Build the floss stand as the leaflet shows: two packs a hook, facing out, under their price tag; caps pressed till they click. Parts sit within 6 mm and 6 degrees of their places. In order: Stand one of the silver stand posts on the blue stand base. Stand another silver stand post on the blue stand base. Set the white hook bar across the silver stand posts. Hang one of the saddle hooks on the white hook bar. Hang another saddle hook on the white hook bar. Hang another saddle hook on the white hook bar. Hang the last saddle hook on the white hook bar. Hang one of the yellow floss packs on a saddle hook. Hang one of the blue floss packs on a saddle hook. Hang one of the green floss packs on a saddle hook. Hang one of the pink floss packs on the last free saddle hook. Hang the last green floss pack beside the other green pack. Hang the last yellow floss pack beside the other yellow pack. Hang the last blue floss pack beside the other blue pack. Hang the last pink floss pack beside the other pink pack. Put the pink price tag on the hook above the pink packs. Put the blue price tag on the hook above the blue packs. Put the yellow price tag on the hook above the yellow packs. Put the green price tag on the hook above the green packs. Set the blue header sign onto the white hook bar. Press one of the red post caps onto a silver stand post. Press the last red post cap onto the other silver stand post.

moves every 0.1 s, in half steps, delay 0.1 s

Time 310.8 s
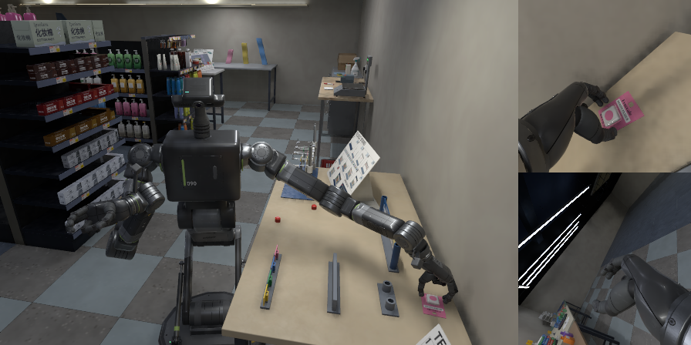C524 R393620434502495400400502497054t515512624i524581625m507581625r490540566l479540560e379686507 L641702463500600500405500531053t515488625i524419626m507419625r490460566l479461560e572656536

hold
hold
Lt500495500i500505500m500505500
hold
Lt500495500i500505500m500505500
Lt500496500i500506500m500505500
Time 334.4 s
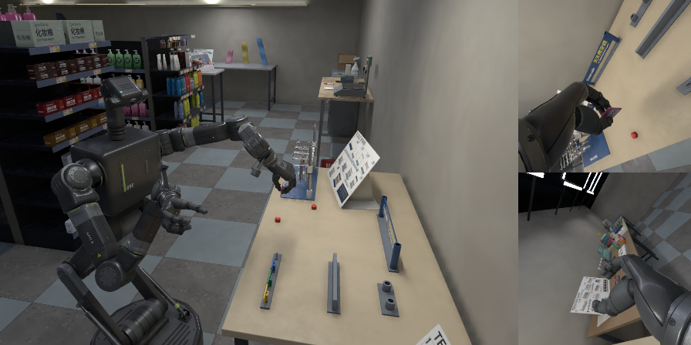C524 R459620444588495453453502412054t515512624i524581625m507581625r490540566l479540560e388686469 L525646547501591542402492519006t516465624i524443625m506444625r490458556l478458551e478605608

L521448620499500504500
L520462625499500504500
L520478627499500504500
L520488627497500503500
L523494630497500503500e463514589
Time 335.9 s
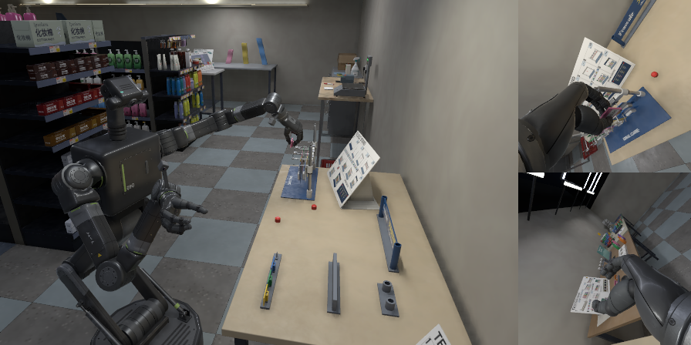C524 R459620445588495453453502412054t515512624i524581625m507581625r490540566l479540560e388686469 L541634644502593537402493521006t516465624i524443625m506444625r490458556l478458551e453615665

L518514626502500488500
L518522626502500488500
L520526625503498487500
L518528620503498487500
L517528615504498488500
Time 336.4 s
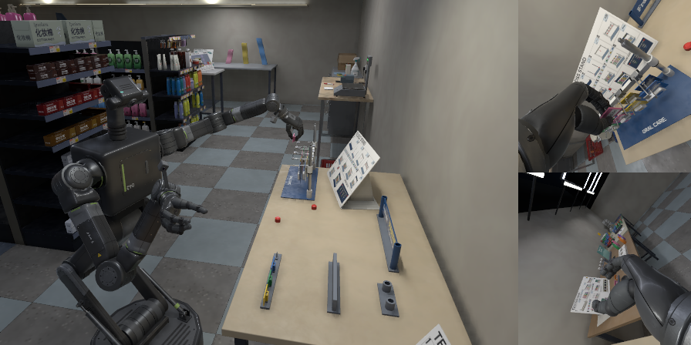C524 R459620445588495453453502412054t515512624i524581625m507581625r490540566l479540560e388686469 L547639677509592538402502520006t516465624i524443625m506444625r490458556l478458551e446619671

L514524594503498490500
L511516566502498491500
L506506533502500494500
L501500511
hold
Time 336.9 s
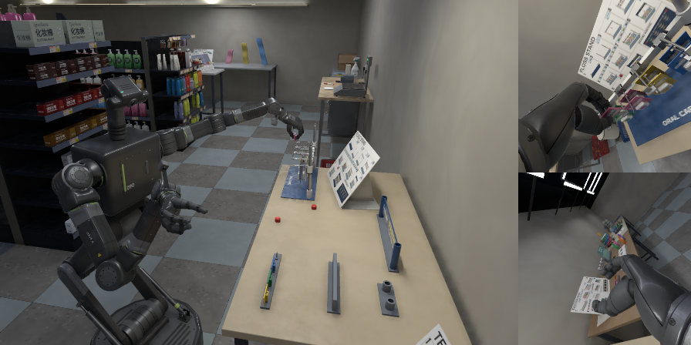C524 R459620445588495453453502412054t515512624i524581625m507581625r490540566l479540560e388686469 L550645699516590540402509519006t516465624i524443625m506444625r490458556l478458551e446620671

L497498497
hold
L499506494
L502520491500504500500
L503524490
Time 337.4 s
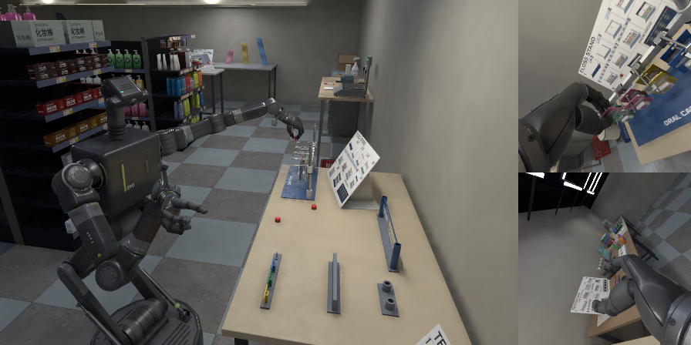C524 R459620445588495453453502412054t515512624i524581625m507581625r490540566l479540560e388686469 L550646699516590540402509519006t516465624i524443625m506444625r490458556l478458551e446620671

L502512494498504499500
hold
hold
hold
hold
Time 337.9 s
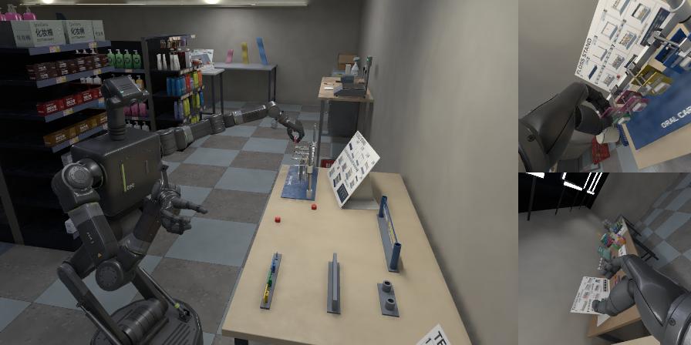C524 R459620445588495453453502412054t515512624i524581625m507581625r490540566l479540560e388686469 L551649698517590539403509522006t516465624i524443625m506444625r490458556l478458551e445621671

hold
L497496495
L498496493
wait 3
L497496500
L497496503502500501500
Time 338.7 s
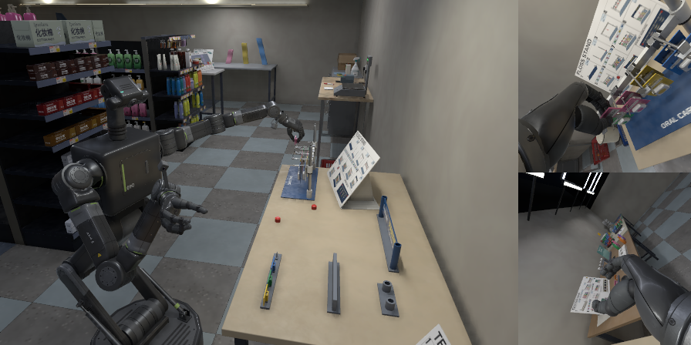C524 R459620445588495453453502412054t515512624i524581625m507581625r490540566l479540560e388686469 L551649698518590539403509522006t516465624i524443625m506444625r490458556l478458551e445621671

hold
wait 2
L498498499
L498500499
L498502499499498502500
L498504499
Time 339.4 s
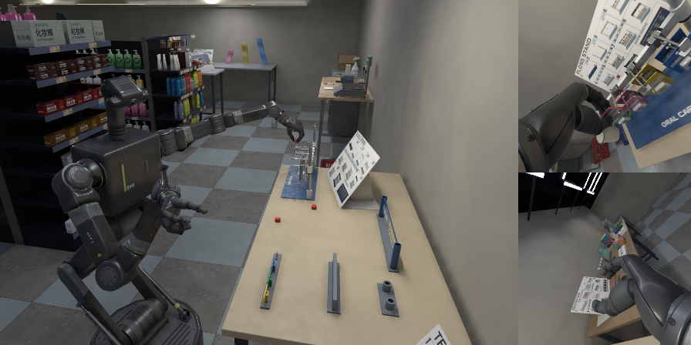C524 R459620445588495453453502412054t515512624i524581625m507581625r490540566l479540560e388686469 L551649698517590540403509522006t516465624i524443625m506444625r490458556l478458551e446621671

L498504499
L498506499
L498506499
L498508499
L498508499
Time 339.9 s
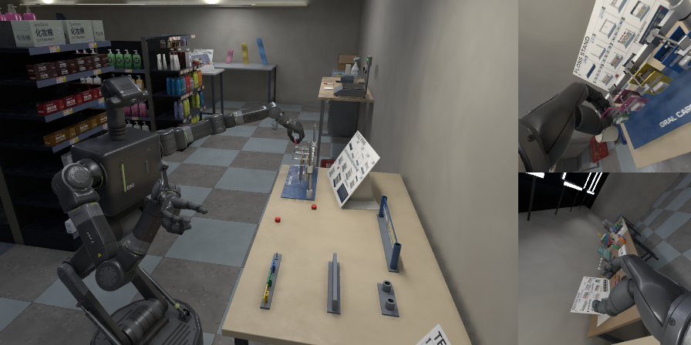C524 R459620445588495453453502412054t515512624i524581625m507581625r490540566l479540560e388686469 L551651698516591539403508521006t516465624i524443625m506444625r490458556l478458551e446621671

L498508499
L498508499
L500508497
L500508497
hold
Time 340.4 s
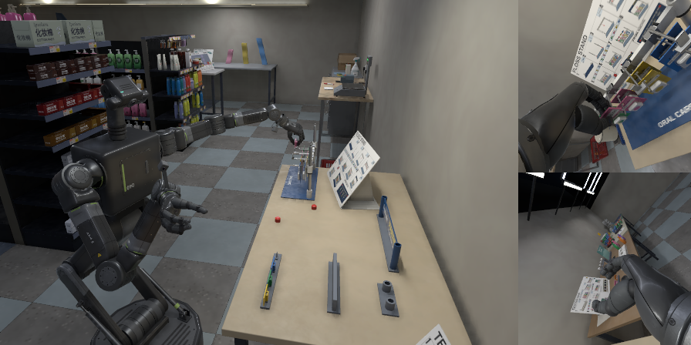C524 R459620445588495453453502412054t515512624i524581625m507581625r490540566l479540560e388686469 L552654699516591539403508521006t516465624i524443625m506444625r490458556l478458551e446621671

hold
hold
Lt500495498i499503499m500502499
Lt500501500i500501500m500501500
Li500499500m500499500
Lt500501500i500498500m500498500
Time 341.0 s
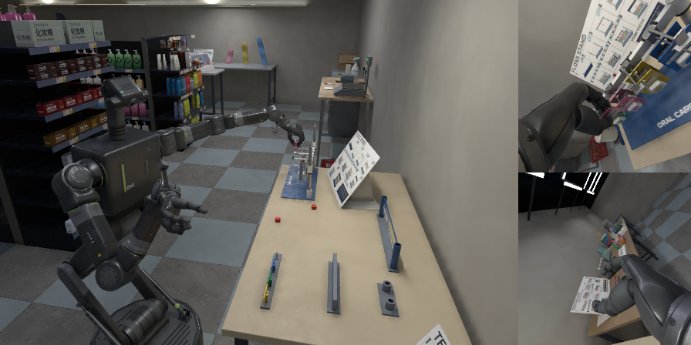C524 R459620445588495453453502412054t515512624i524581625m507581625r490540566l479540560e388686469 L552655698516591539403508521008t516466624i524443626m506443625r490458556l478458551e446622671

Lt500501500i500497500m500497500
Lt500502500i500497500m500497500
Lt500508500i500491500m500491500r500500503l501502502
Lt500506500r500501504l500501503
Lr501503504l501502506
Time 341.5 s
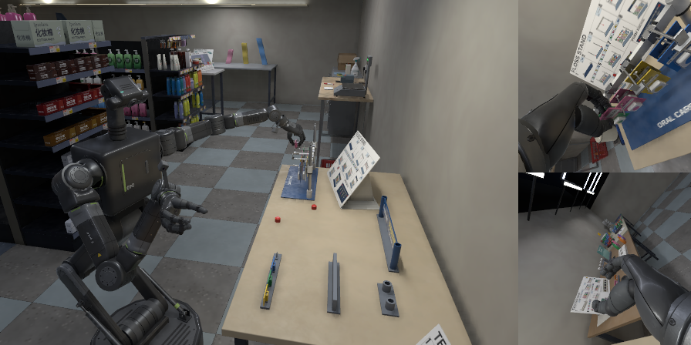C524 R459620445588495453453502412054t515512624i524581625m507581625r490540566l479540560e388686469 L552655698516591539403508521020t516471624i524436626m506436625r490458557l478459552e446622671

Li500498500r500501505l500500504
Lr500500504l500500502
Lr500500504l500500502
L494484492r500500502
L490458481r500500502
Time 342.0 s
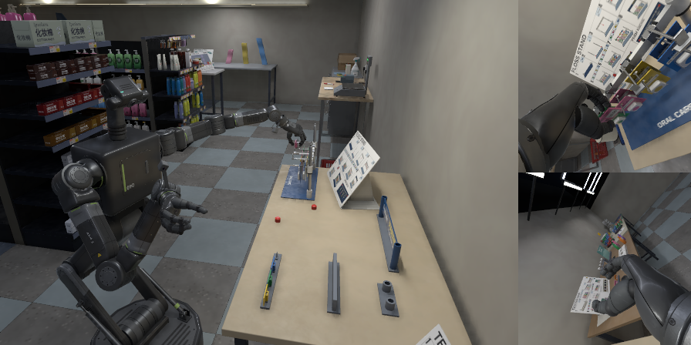C524 R459620445588495453453502412054t515512624i524581625m507581625r490540566l479540560e388686469 L552655698516591539403508521026t515474624i524433626m507433625r490460564l478460557e446622671

L485432462l501500501
L480416439r500500501
L475428410r500500501
L473460385l500501501
L474488368500500503500
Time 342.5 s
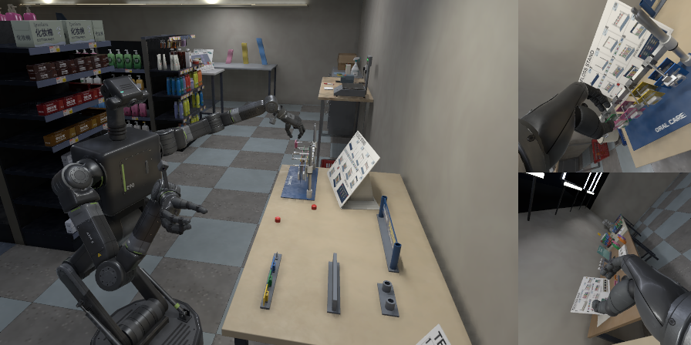C524 R459620445588495453453502412054t515512624i524581625m507581625r490540566l479540560e388686469 L547639684516590539403509521026t515474624i524433626m507433625r490460566l479460559e443621673

L475500363
L476502362500500503500
L475500360
L475498360500500503500
Re502500501 L473498362e540486470
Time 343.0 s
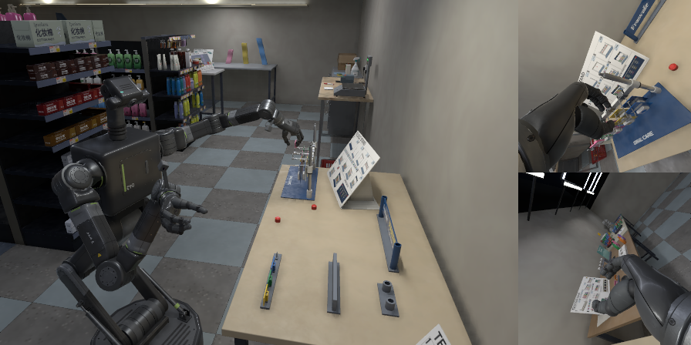C524 R459620445588495453453502412054t515512624i524581625m507581625r490540566l479540560e388686469 L541639649515590540402507521026t515474624i524433626m507433625r490460566l478461559e445621672

L475498363500500503500e546482463
L475496363e551482454
L475500363500500503500e556484445
L474500365
L474498365500500503500
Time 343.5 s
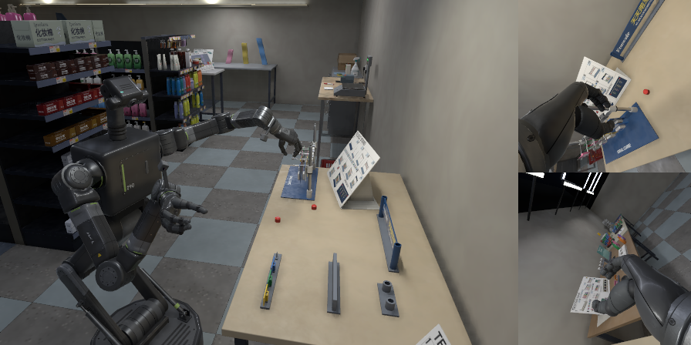C524 R459620445588495453453502412054t515512624i524581625m507581625r490540566l479540560e388686469 L536639615514591540402506521026t515474624i524433626m507433625r490460566l478461559e457617661

L473498362
L473496362e557480412
L473496362500500503500e551478402
L472496364e546480396
L474498365e540482388
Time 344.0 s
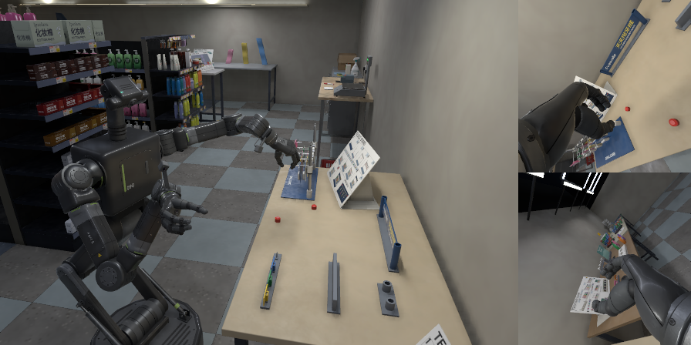C524 R459620445588495453453502412054t515512624i524581625m507581625r490540566l479540560e388686469 L530639580512591540402504520026t515474624i524433626m507433625r490460566l478461559e471613640

L474502365500498500500
L472504364
L472516366502500501500
L474526370
L474544373500500503500e499510381
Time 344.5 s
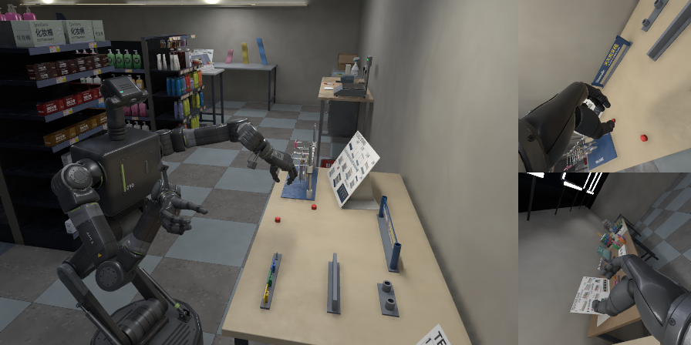C524 R459620444588495453453502412054t515512624i524581625m507581625r490540566l479540560e388686469 L524642546510590541402502520026t515474624i524433626m507433625r490460566l478461559e479610610

L477558380e492518390
L479572387e486530393
L480584395
L482592402
L482596408
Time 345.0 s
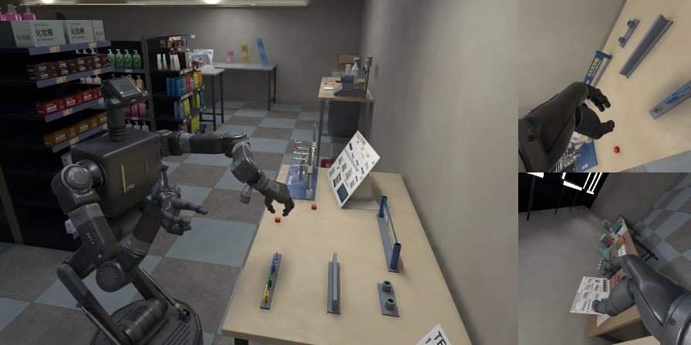C524 R459620444588495453453502412054t515512624i524581625m507581625r490540566l479540560e389686469 L518659516509590542402501519026t515474624i524433626m507433625r490460566l478461559e477616581

L481598410499500502500
L481596412
L484584422
L488564441
L494540464
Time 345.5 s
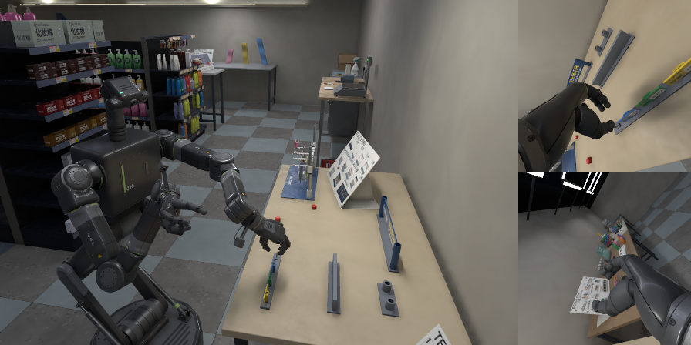C524 R459620444588495453453503412054t515512624i524581625m507581625r490540566l479540560e389686469 L514683494508591542402500519026t515474624i524433626m507433625r490460566l478461559e465630557

L499516486
hold
hold
hold
hold
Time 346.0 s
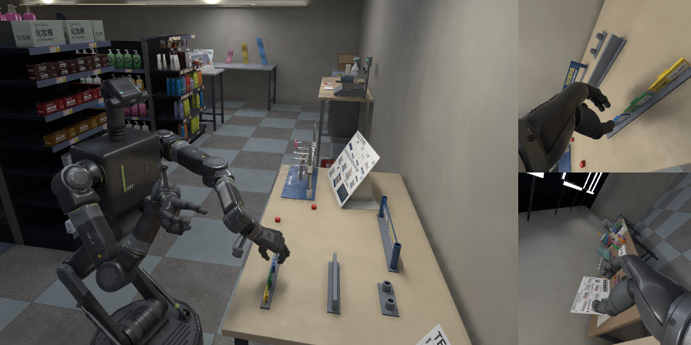C524 R459620444588495453453503412054t515512624i524581625m507581625r490540566l479540560e389686469 L514687490508591541402500519026t515474624i524433626m507433625r490460566l478461559e459633550

hold
L499498504
L499498507
hold
L501498506
hold
